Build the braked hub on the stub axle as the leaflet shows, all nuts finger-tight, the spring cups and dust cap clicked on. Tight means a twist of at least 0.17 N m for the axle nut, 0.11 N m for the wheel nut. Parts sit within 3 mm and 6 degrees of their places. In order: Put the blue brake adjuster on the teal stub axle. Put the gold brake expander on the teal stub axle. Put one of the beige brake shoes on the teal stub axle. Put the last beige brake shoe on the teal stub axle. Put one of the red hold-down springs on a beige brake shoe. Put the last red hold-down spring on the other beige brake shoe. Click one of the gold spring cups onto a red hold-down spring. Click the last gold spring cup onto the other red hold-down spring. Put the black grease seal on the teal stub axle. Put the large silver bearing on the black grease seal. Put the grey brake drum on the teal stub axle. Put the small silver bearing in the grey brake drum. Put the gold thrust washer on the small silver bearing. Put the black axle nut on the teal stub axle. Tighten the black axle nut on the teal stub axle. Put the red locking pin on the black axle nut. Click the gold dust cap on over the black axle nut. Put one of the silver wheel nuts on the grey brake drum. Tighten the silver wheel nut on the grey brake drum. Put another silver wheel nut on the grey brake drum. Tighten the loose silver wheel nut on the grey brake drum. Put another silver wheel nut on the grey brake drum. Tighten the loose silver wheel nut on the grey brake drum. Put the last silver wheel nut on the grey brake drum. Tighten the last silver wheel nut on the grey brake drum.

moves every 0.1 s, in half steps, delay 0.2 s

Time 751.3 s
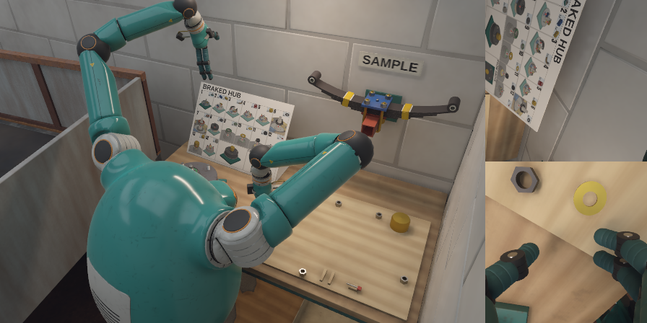C537 R514733482500600500513500401050t500466645i512533646m488533647e565639441 L475639586526587542519452586126t500586638i512415640m488414639e393608534

R518510489
hold
hold
hold
hold
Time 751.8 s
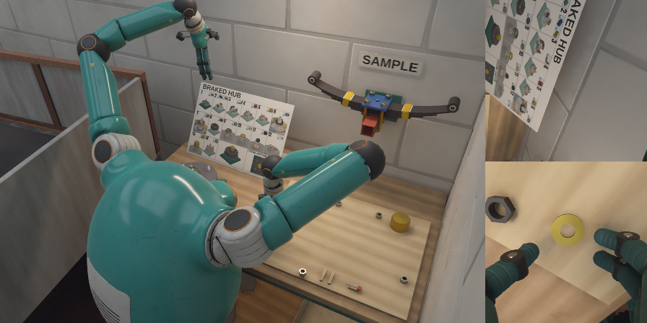C537 R520737477500600500519500402050t500466645i512533646m488533647e570641434 L475639586526587542519453586126t500586638i512415640m488414639e393608534

Rt500494502i500506502m500506502
Rt500484503i500519503m500519503
Rt500468502i500532502m500527502
Rt500468499i500532498m500533498
Rt500474497i500523497m500524497
Rt500488497i500512497
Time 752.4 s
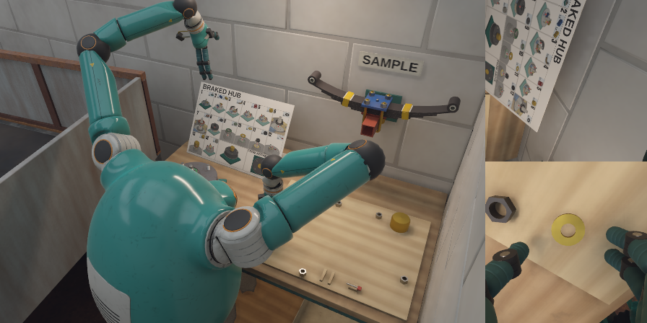C537 R520737477500600500519500402083t500450649i512551650m488550650e570641434 L475639586526587542519453586126t500586638i512415640m488414639e393608534

Rt500495499
Rt500498499
Rt500504500i500496500m500497500
R501504498t500512500i500488500m500489500
R503508499t500512500i500488500m500489500
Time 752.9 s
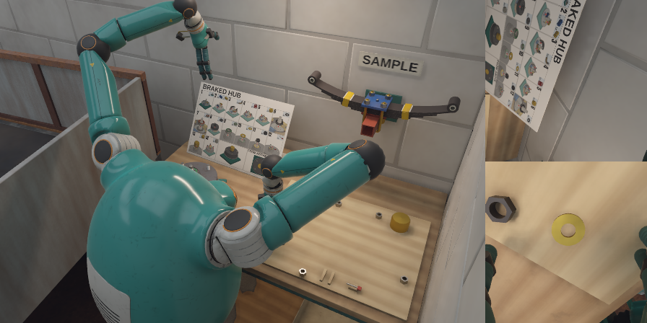C537 R520737477500600500519500402126t500425646i512573647m488573647e570641434 L475639586526587542519453586126t500586638i512415640m488414639e393608534

R503512499t500510499i500489499m500490499
R503512499t500507499i500489499m500490499
R503512499t500505500i500489500m500489500
R503510499t500505500i500487500m500488500
R503510499t500506500i500487496m500488498
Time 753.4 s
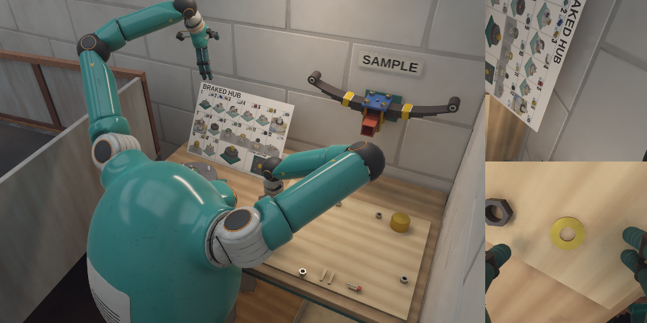C537 R521739477500600500519500402100t500440646i512557646m488558647e570642434 L475639586526587542519453586126t500586638i512415640m488414639e393608534

R503512499t500508500i500488492m500488494
R503512499t500508500i500486485m500487488
R503512499t500509498i500494492m500489486
R502514501t500509494i500497493m500496493
R502520501t500509491i500499497m500497495
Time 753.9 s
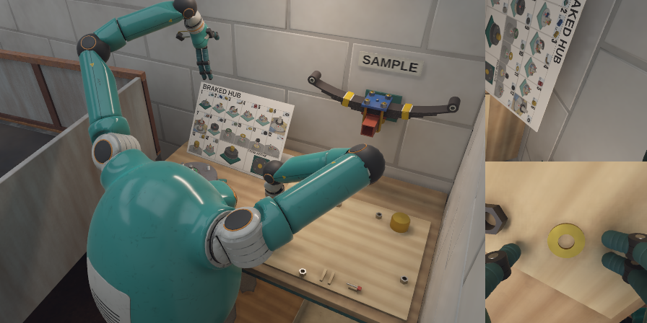C537 R521742477500600500519500402070t500450646i512536638m488538641e571645435 L475639586526587542519453586126t500586638i512415640m488414639e393608534

R502524501t500510488i500498497m500499498
R503526499t500505494
R502520497498500499500t500504495
R501514494t500503497
Rt500504500i500499500m500499500
